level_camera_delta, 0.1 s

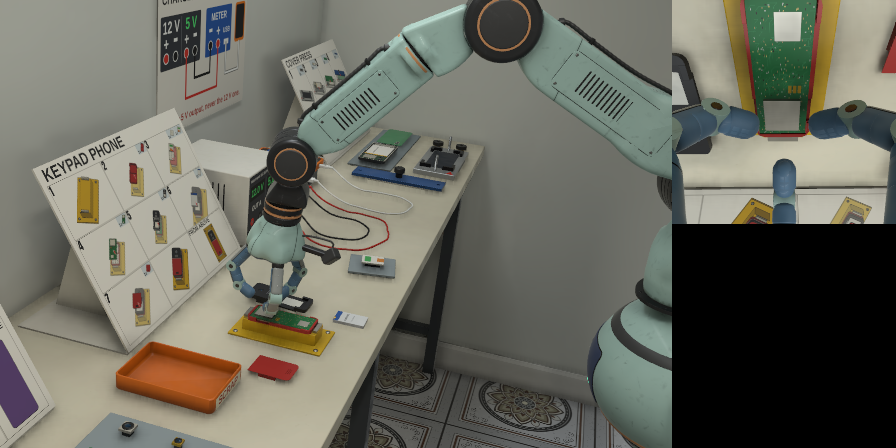R -58 603 1128, -11 99 4, -74 -6 -67, 39, tips 0 -28 133, 24 14 133, -24 14 133. Base. Camera 654, 3 38 93, 100 -9 0

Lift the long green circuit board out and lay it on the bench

R500513500500500500499t500500500i500500500m499500500
